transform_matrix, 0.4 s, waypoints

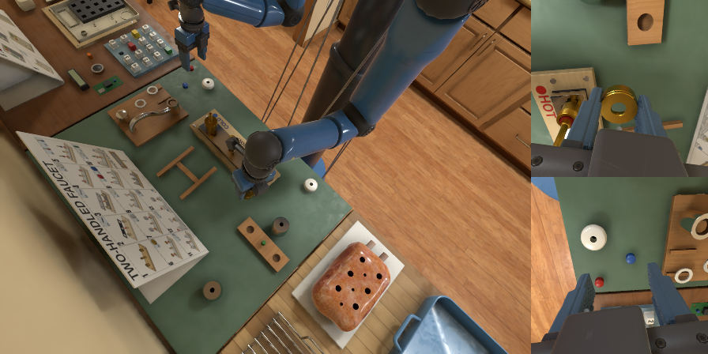R 340 -238 1012, 6 -1 -100, 91 41 5, 62. L 383 228 992, 6 -2 -100, 100 2 6, 40. Base. Camera 555 446 1702, -30 -30 -91, -87 47 13
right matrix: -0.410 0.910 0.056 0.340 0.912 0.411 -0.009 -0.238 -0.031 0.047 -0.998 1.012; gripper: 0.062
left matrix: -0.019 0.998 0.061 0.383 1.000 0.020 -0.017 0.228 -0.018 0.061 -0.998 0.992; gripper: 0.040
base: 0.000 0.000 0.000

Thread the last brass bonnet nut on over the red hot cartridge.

right matrix: -0.403 0.913 0.056 0.339 0.915 0.404 -0.005 -0.238 -0.028 0.049 -0.998 1.012
left matrix: -0.628 0.774 0.073 0.336 0.775 0.632 -0.031 0.174 -0.070 0.037 -0.997 1.022; gripper: 0.029
